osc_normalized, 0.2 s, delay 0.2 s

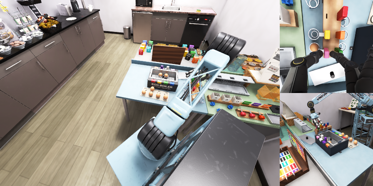R 193 -777 889, 3 19 -98, 81 57 14, 21, tips 0 -23 176, 30 125 157, 0 21 178, -30 122 160. Camera -2 153 1583, 48 -41 -77, -65 -76 0

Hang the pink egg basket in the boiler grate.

[0.000, 0.000, 0.000, 0.000, 0.000, 0.000, 1.00, 0.000, 0.002, -0.006, 0.000, 0.000, 0.000, 0.000, 0.005, -0.005, 0.000, 0.000, 0.000]
